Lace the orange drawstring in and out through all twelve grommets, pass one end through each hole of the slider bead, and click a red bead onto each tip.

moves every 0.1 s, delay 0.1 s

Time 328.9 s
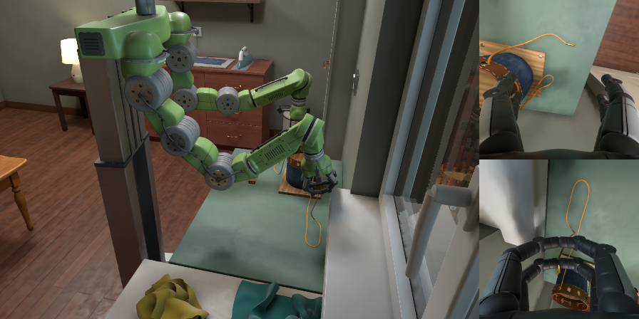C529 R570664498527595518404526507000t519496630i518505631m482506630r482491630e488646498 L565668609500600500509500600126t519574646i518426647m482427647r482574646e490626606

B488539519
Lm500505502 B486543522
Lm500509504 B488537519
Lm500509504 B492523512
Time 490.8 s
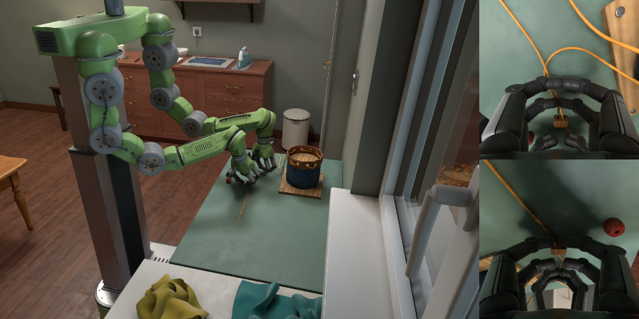C529 R512701568522593529421500561012t519486631i518514631m482514631r482486631e424652529 L528703587500600500574500433000t518510629i518499630m482493632r482507632e455654609

R500509502500499500500 L491508492499499500500
R499506501 L493504494
R499503500 L495501496
R499502499 L497500498
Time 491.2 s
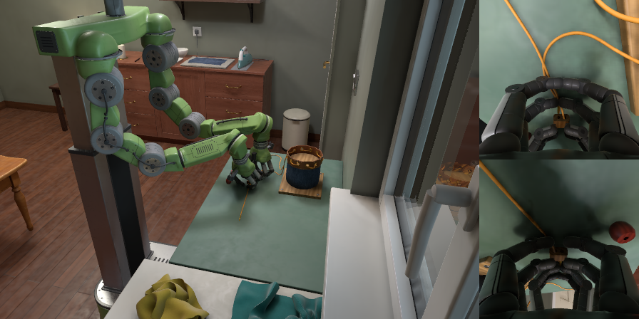C529 R513704569522593529421500561011t519486631i518514631m482514630r482487630e425653530 L525706584500600499574500433000t518510629i518499630m482493632r482507632e452655609

hold
hold
R499502500
Rt499499500m500501501r500499501
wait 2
Rr500498501
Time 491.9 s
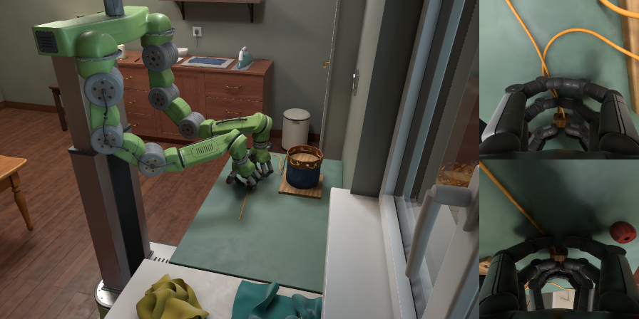C529 R513704569522593529421500561012t518486630i518514631m482514630r482487630e425653530 L524706584500600499574500433000t518510629i518499630m482493632r482507632e452655608

hold
Rt501500500 L499500499
L499499498501501499500
Rr500498502 L498498497501503499500
Rt500500501m500502502 L497498497
R498502499 L496499496501501500500
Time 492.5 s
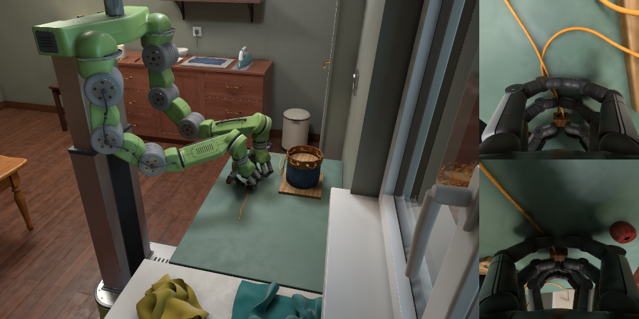C529 R513704569522593529421500561012t519486630i518514631m482514630r482486630e425653530 L524706584500600500574500433000t518510629i518499630m482493632r482507632e452655608

L496500496
L496500496
hold
hold
